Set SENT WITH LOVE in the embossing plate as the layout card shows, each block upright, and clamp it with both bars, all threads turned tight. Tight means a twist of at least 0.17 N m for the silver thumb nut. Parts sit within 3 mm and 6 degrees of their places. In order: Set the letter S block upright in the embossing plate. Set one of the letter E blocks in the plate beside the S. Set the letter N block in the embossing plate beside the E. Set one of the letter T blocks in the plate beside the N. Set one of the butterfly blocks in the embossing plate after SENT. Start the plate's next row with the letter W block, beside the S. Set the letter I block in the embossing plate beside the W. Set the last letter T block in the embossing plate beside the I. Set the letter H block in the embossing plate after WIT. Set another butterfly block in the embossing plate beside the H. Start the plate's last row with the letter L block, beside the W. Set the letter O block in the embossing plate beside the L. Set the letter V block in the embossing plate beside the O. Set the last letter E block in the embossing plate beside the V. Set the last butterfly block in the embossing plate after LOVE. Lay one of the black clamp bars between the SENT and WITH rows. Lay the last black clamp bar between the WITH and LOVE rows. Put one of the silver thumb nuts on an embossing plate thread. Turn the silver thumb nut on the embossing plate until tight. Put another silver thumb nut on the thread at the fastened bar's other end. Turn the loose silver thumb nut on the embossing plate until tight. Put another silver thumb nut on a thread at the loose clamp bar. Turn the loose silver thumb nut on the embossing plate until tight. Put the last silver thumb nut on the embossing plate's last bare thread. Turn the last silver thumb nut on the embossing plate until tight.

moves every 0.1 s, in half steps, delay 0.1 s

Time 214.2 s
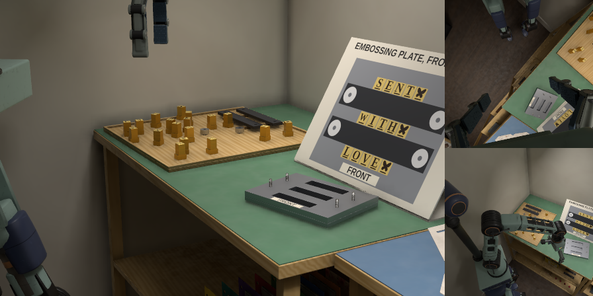C516 R470546566501600499515500599138e395438591

hold
R499500509
R500498523
R500496555
R498496587500498500500
R496494607
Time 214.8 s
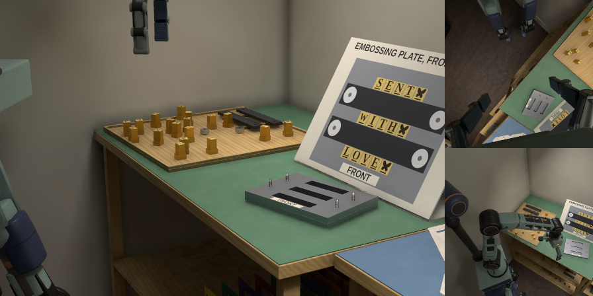C516 R470546575501600499514500599138e393437593

R496494618501498502500
R498494617
R498494613503498501500
R497496602
R497496590
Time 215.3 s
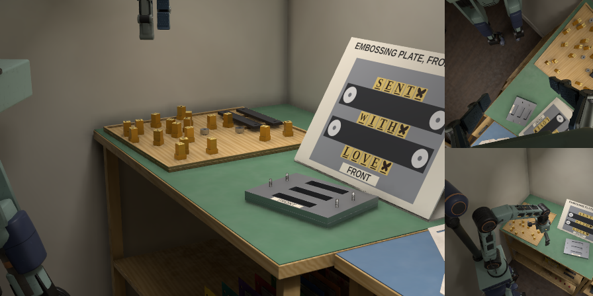C516 R469544606500600499513501599138e390436599

R500498561
R501498534502498499500
R500498513
hold
R501500502
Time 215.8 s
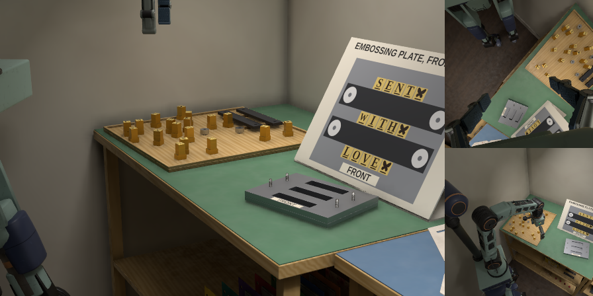C516 R469543618501600500512500599138e391436601

hold
hold
B501500504
B504501513
B509501526
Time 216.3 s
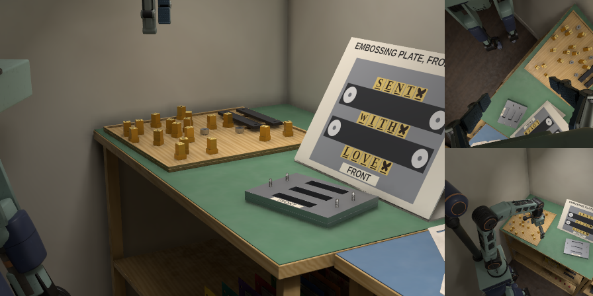C516 R469543619501600500511500599138e391436601

B513502540
B517503552
B520504560
B522504567
B524505573
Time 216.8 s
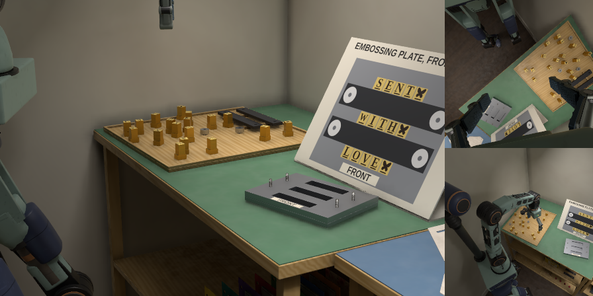C516 R473543637501600500493500600138e398436605

B525505576
B525505576
B523505573
B521504567
B519503560
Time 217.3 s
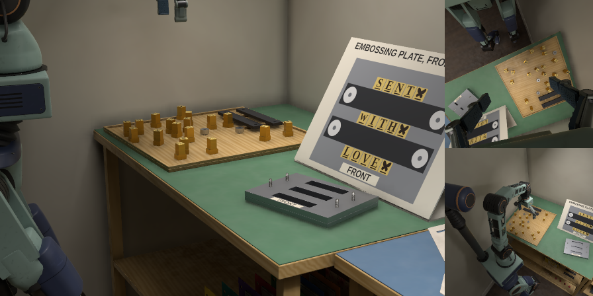C516 R472543667500600500466500594138e409436615

R499500498 B517503551
B513503539
B509502527
B504500514
hold
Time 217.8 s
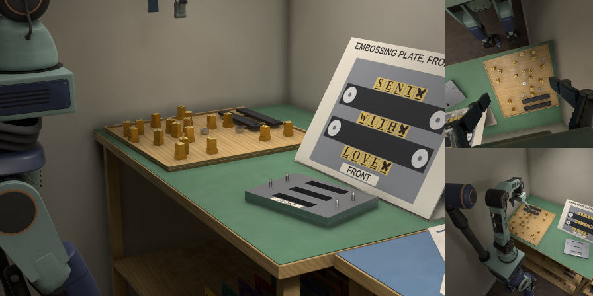C516 R468543682500600500452500588138e414436623

hold
hold
hold
R504500488500502500500
R509504470500508500460
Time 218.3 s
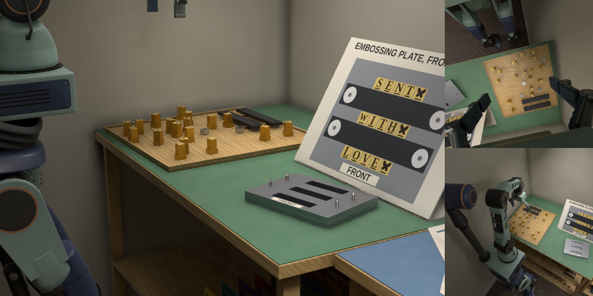C516 R468543682500600500452500588138e415436623

R519518437500516500460
R530536407500522500460
R532556401500524500460
R529574410498522501460
R517582439498516501460
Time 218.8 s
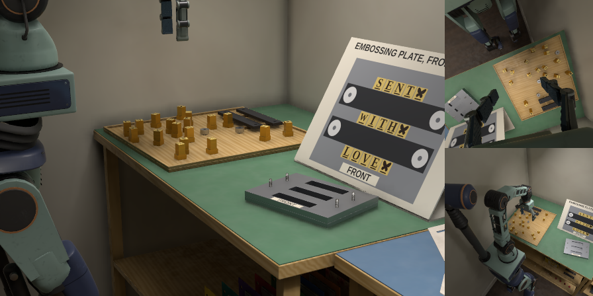C516 R475553662500600501468499595100e413436620

R510584467498508501460
R504580488499502498460
R501582497499500498460
R497582499499500498472
R500582500
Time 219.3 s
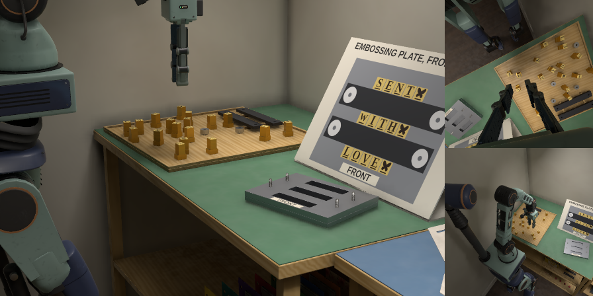C516 R477576655499600500473500596027e427439623

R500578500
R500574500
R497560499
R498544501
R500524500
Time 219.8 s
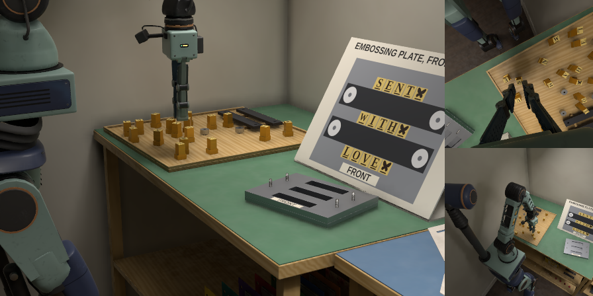C516 R477595655500600500473500596021e443447630

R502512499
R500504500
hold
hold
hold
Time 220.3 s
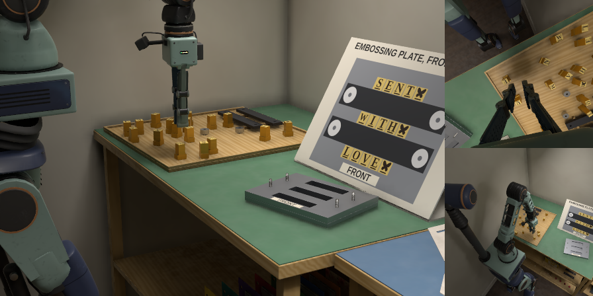C516 R477598655500600500473500596021e446449632

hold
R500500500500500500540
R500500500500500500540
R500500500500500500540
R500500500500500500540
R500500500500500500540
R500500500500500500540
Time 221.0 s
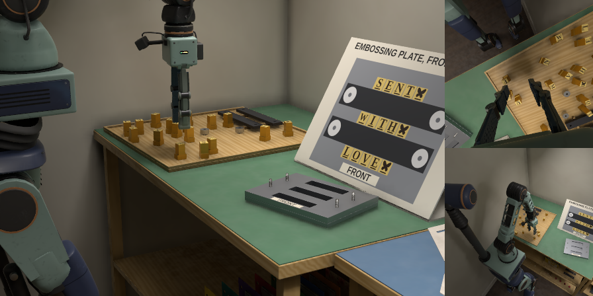C516 R477598655500600500473500596060e446449632

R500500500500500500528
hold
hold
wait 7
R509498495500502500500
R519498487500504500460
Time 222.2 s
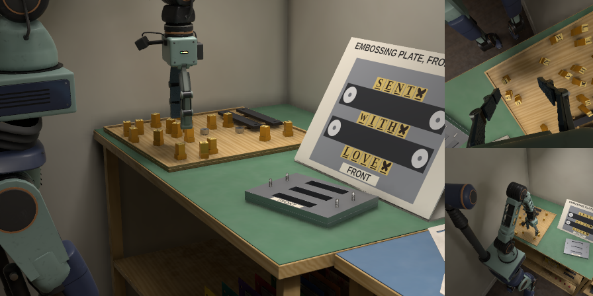C516 R477598655500600500473500596095e446449632

R536504475500506500460
R547512465500508500460
R545516466500508500460
R534518476500506500460
R517514488500504500467
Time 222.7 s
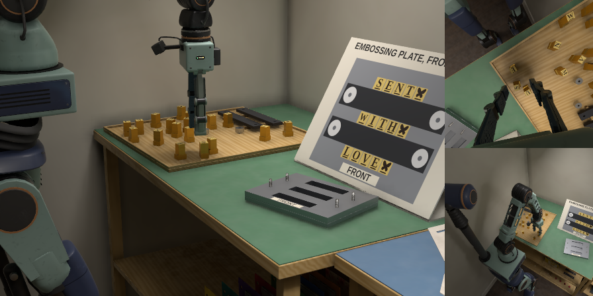C516 R487600648500600500479499598050e452451628

R507508496
hold
hold
hold
hold
hold
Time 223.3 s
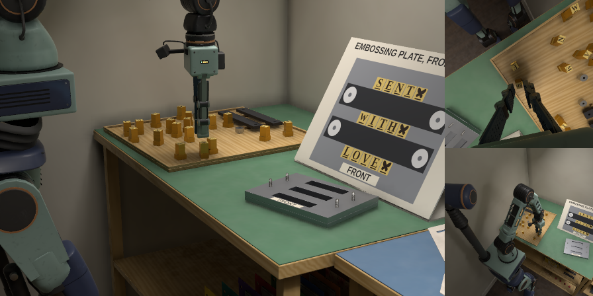C516 R489602647500600500480499598024e454453628

R500510500
R499520498
R500530500
R500534500
R500530500
R500518500
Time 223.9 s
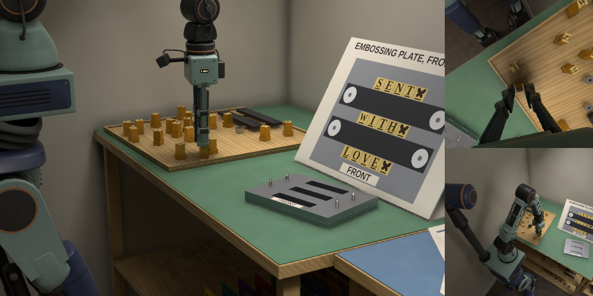C516 R489607647499600500480499598024e458457630

R500508500499500498500
hold
hold
R500500500500500500476
hold
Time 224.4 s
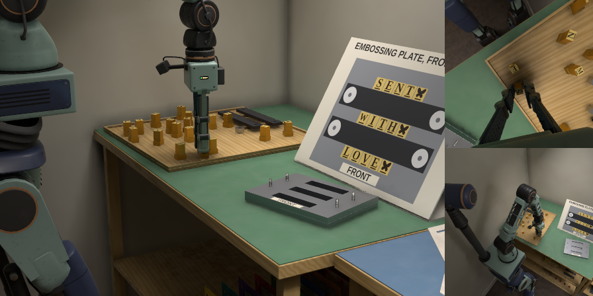C516 R489610647500600500480500598024e460458631

hold
hold
hold
hold
hold
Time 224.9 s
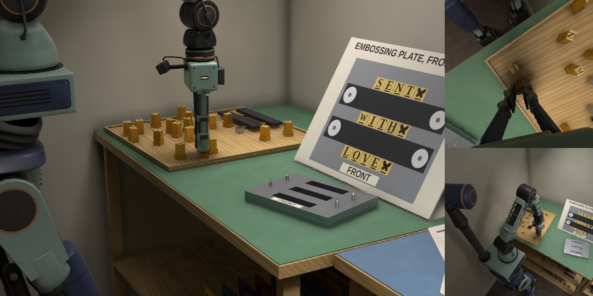C516 R489610647500600500480500598015e460458631

hold
R500488500
R500472500
R502448499
R504430494500496500500
R519436481501478502500
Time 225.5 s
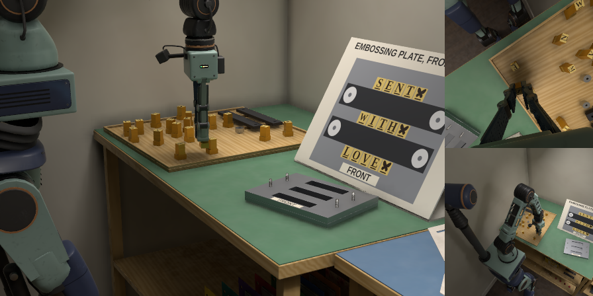C516 R489602647501600500480500598015e456454629

R538456462501458502500
R561478437501434502500
R577492421500416500500
R583500415502410499500e538528413
R584500412502406499500
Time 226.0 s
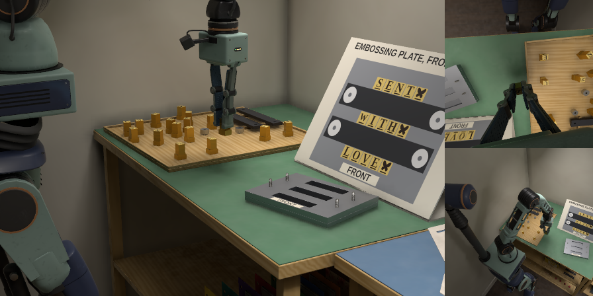C516 R503593632499600500431500573015e454452614

R584500410502406499500
R584500412501406497500
R586502412501404497500
R584502412499404498500
R584504412499406498500
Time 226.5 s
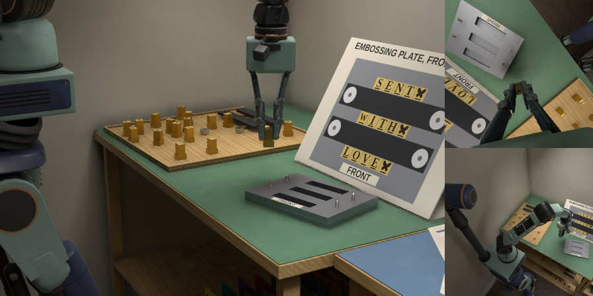C516 R526593608499600500400499493015e464463591

R580510418501410497500
R564528434501428497500
R547542452501448497500
R525544475499470498500
R511538490499486498500
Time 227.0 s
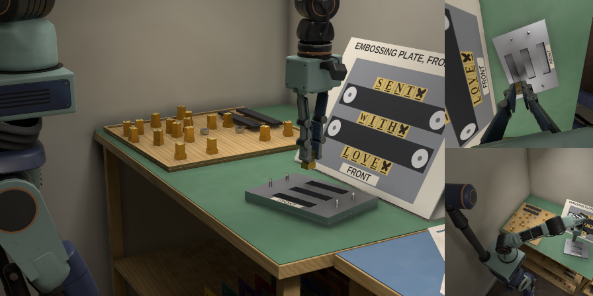C516 R544600589499600501425500433015e471481575

R503524501
R499512503
hold
hold
hold
hold
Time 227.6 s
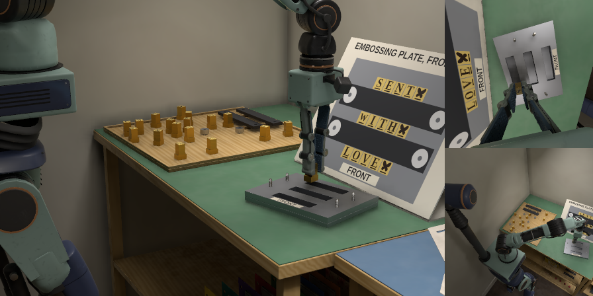C516 R544605589500600500428500431015e473485574

hold
R499508504
R498514507
R498514507
R497508503
R497512503
R497516503
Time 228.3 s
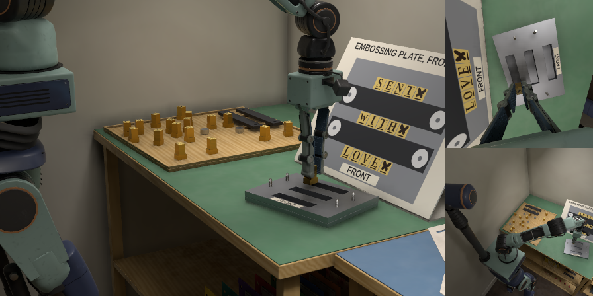C516 R544606590500600500428500431015e474486575

R497522503
R495528504
R496534506
R494536506
R493532504
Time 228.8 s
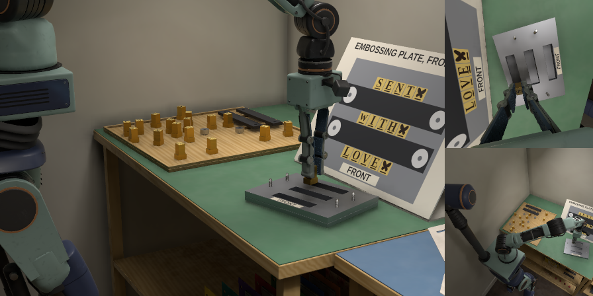C516 R544607590501600500428500431015e474486575

hold
hold
R495510504
R494496502
R496492501
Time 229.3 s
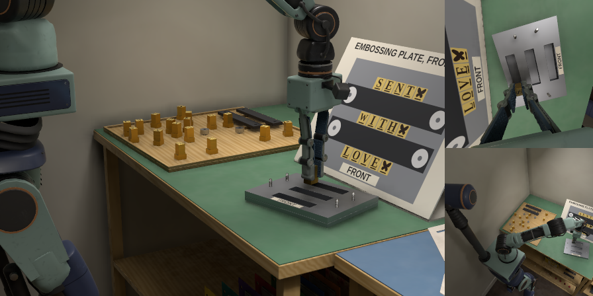C516 R544608590500600500428500431015e474487575

R499492498
R503494497
R501496497
hold
hold
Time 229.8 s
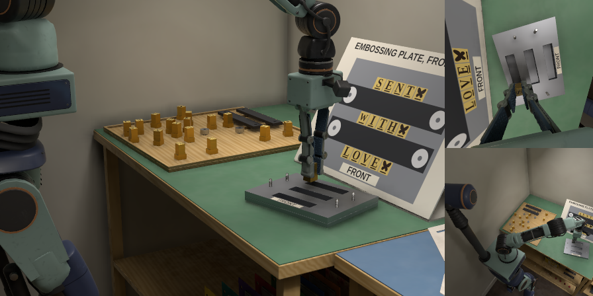C516 R544607590500600500428500431015e474486575

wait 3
R509494497503500501500
R515490495503500503500
R509494497503500503500
R502502499
R498506501
